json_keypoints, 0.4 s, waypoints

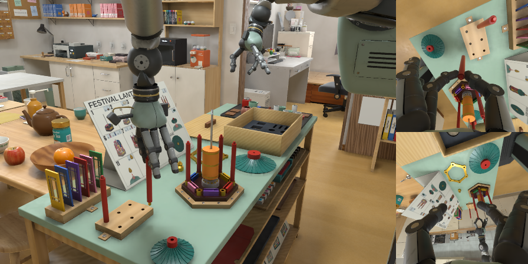R 503 -394 1127, 11 48 -87, -97 24 1, 59, tips 0 -39 145, 23 102 130, 0 37 146, -23 102 129. L 511 211 987, -1 2 -100, 89 -45 -1, 7, tips 0 12 144, 23 -84 143, 0 -13 146, -23 -85 142. Base. Camera 78 792 1310, 43 -84 -33, -89 -46 1
{"right": {"points": [489.9, -452.5, 1231.4, 541.2, -404.0, 1126.7, 464.9, -385.0, 1127.7], "thumb": [0.0, -39.0, 144.6], "index": [23.0, 102.1, 129.7], "middle": [0.0, 37.4, 146.4], "ring": [-23.0, 102.4, 129.3]}, "left": {"points": [511.5, 208.7, 1107.4, 522.5, 204.6, 987.2, 498.6, 216.7, 987.6], "thumb": [0.0, 12.0, 143.8], "index": [23.0, -84.2, 142.6], "middle": [0.0, -12.5, 145.6], "ring": [-23.0, -85.0, 141.8]}, "base": [0.0, 0.0, 0.000]}

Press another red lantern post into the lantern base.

{"right": {"points": [490.0, -452.9, 1231.2, 541.4, -404.4, 1126.5, 465.0, -385.4, 1127.5], "thumb": [0.0, -39.5, 144.7], "index": [23.0, 101.7, 130.1], "ring": [-23.0, 102.3, 129.8]}, "left": {"points": [451.5, 106.2, 1115.2, 456.7, 105.3, 994.9, 437.8, 111.8, 995.7], "thumb": [0.0, -13.0, 129.1], "index": [23.0, -79.6, 144.2], "middle": [0.0, 26.2, 120.3], "ring": [-23.0, -79.3, 144.8]}}
